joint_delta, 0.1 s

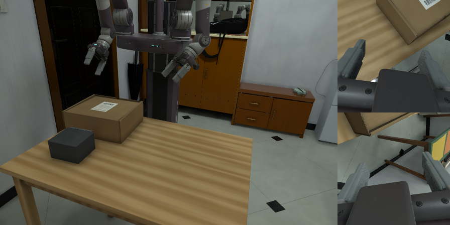R joints -8 28 32 133 6 -56 -89, 415 -160 232, 69 0 -73, 73 1 69, 94. L joints 39 18 49 105 -87 -45 11, 405 265 241, 56 -46 -69, -64 -77 0, 94. Torso joints 833. Base. Camera 1356 623 510, -86 -32 -41, -37 93 4

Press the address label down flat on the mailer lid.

done
